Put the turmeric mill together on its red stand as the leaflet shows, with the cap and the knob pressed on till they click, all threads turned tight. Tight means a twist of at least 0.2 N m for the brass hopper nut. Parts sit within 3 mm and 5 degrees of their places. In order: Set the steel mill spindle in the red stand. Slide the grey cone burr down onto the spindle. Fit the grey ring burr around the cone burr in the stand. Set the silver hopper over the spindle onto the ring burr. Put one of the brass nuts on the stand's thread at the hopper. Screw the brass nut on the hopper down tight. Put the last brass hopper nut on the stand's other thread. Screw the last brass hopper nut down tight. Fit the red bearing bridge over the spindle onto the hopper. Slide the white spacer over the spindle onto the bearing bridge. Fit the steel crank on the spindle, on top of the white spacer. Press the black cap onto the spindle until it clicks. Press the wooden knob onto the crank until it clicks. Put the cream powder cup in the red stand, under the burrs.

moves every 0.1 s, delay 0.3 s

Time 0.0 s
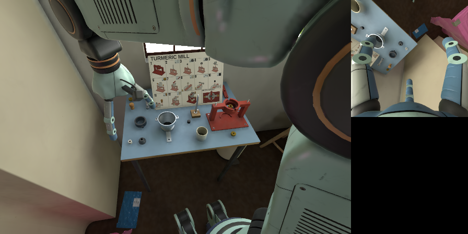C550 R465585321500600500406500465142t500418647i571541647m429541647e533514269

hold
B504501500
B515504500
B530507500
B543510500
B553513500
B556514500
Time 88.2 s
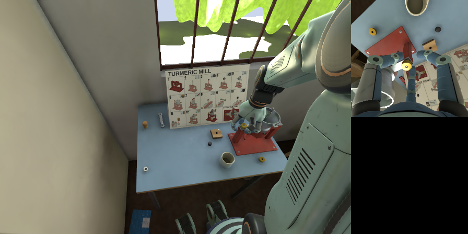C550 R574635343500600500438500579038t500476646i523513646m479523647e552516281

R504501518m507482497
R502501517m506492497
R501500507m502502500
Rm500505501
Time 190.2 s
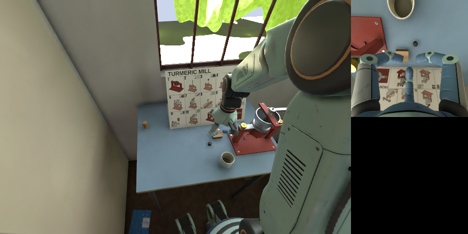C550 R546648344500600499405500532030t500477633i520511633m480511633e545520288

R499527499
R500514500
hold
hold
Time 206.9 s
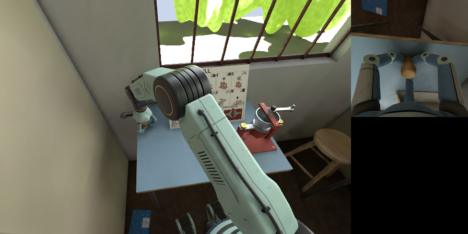C550 R460671371500600501528500596016t500482632i513507632m487508632e504560313

R518464498
R532466497
R544472495499501500500
R550475495
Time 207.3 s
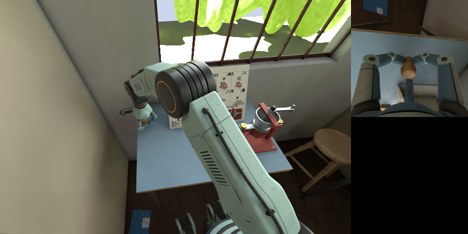C550 R463660371499600501528499596016t500482631i513507632m487508632e508551310

R551478495
R553479494499500500500
R552479494499501501500
R553479495
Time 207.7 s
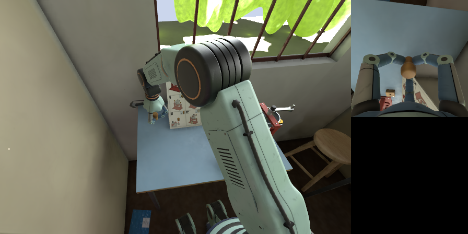C550 R482648369499600501529500596016t500482631i513507632m487508632e521537304

R553479495
R553479495500500500500
R553478495500501500500
R552479495
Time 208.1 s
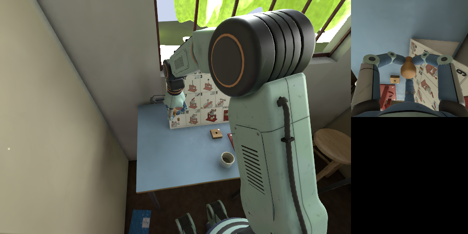C550 R505639366497600500530501595016t500482631i513507632m487508632e532527297

R552479495499500500500
R553479495
R553479495500501500500
R553479494500501500500
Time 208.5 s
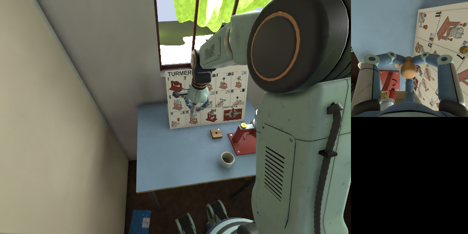C550 R528629364496600500531501595016t500482631i513507632m487508632e542521290

R552479494
R552479495499501500500
R552479495
R552479495
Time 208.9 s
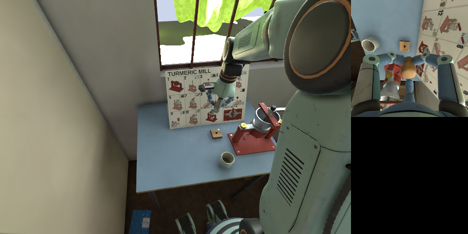C550 R551620361495600500531501595016t500482631i513507632m487508632e548517284

R552479495
R551480495500501500500
R552480495
R553479495499501500500
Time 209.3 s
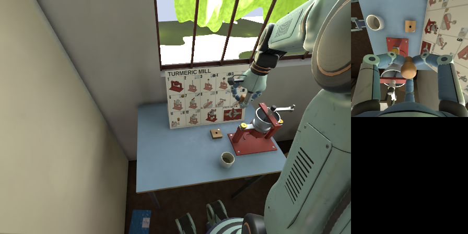C550 R574610359494600500532502595016t500482631i513507632m487508632e553517282

R552479495
R552481495500500501500
R551485495500500501500
R542501495
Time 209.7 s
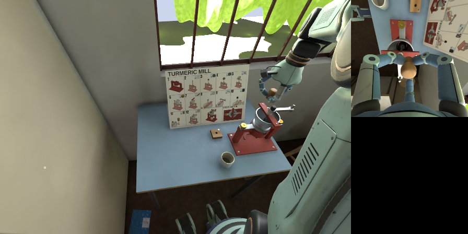C550 R597601356493600500533503594016t500482631i513507632m487508632e560518284

R528518497
R514524499
R505522499
R500513500
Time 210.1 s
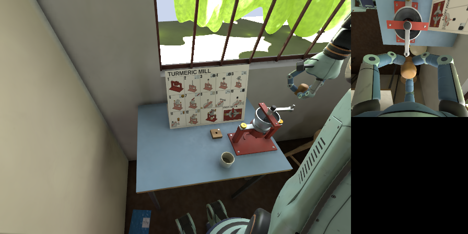C550 R616599354491600500533503594016t500482631i513507632m487508632e569522289

R500505500
hold
hold
hold
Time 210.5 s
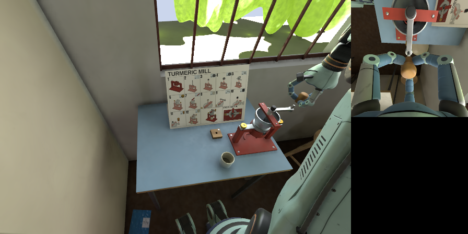C550 R619606354491600500533503594016t500482631i513507632m487508632e570523290

R499501500
R499503500499501500500
R499504500
R499505500
R499504500
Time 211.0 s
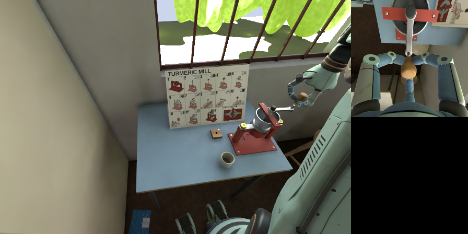C550 R619607354492600499534504594016t500482631i513507632m487508632e570523290

R500504500
R500505500
R499505500
R499503500
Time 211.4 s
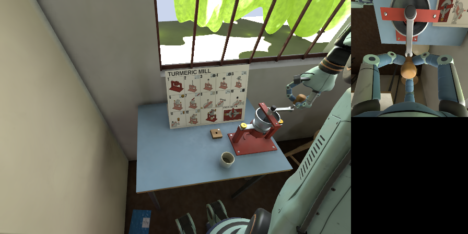C550 R619609354492600499534504594016t500482631i513507632m487508632e570523291

R500502500
R500502500
R500502500
R500502500
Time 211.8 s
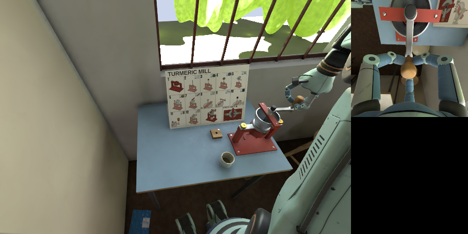C550 R619610354492600499534504594016t500482631i513507632m487508632e570523291

R500502500
R500503500
R500504500
R499505500
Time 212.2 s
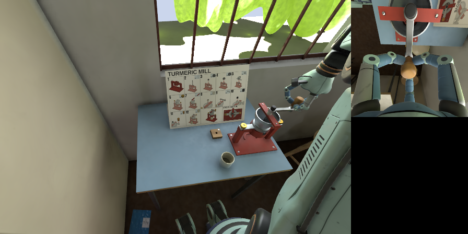C550 R619611354492600499534504594016t500482631i513507632m487508632e571523291

R499505500
R500504500
R500504500
R500503500
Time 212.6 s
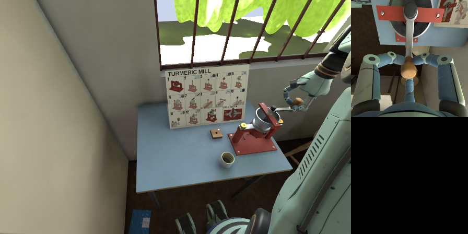C550 R618613354492600499534504594016t500482631i513507632m487508632e571524292

R500502500
hold
R500501500
hold
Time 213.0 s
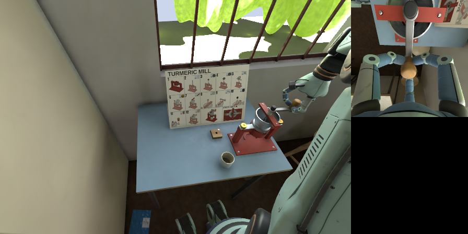C550 R618615354492600499534504594016t500482631i513507632m487508632e571524292

hold
R500502500500500501500t500511493i485492489m514490489
R500504500500500502500t500517488i477487479m522486480
R500505500499500503500t500520485i474486474m525484475
R499507500499499503500
R499508500499500503500t500520485i473485474
